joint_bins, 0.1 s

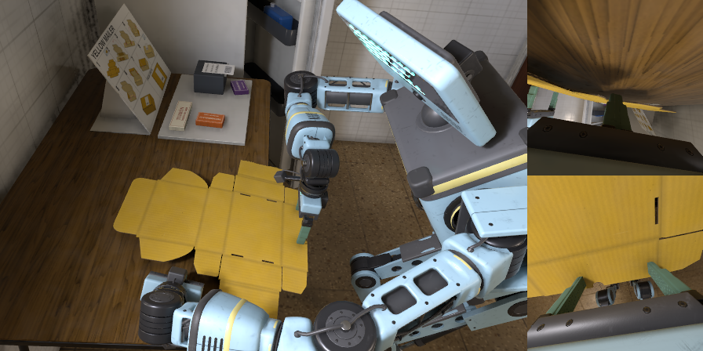R joints 118 17 -93 119 76 -90 103, 391 -15 749, 9 0 -100, -1 -100 0, 110. L joints 111 36 -82 50 138 -75 82, 668 207 788, 0 -82 -57, 99 -10 14, 0. Torso joints 277. Base. Camera 533 767 1577, -3 -76 -65, -100 -3 8

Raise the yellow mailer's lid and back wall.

127 128 127 127 127 129 128 255 116 121 150 124 125 126 132 0 128 128 128 128
